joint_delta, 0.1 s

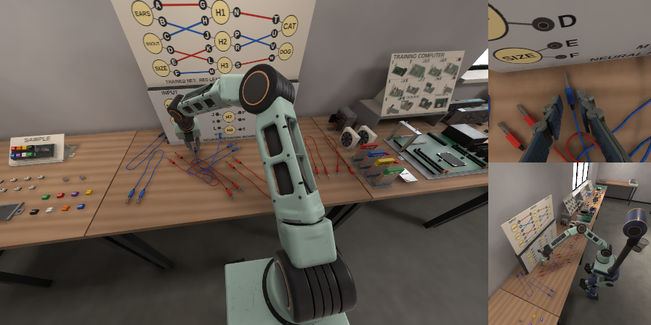R joints -2 51 44 80 -56 48 53, 645 297 47, 37 7 -93, 16 -99 -1, 26. Torso joints 237. Base. Head -7 47. Camera -1 125 592, 67 -9 -73, -13 -99 0

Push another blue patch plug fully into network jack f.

R494510488505491484510500 E500500
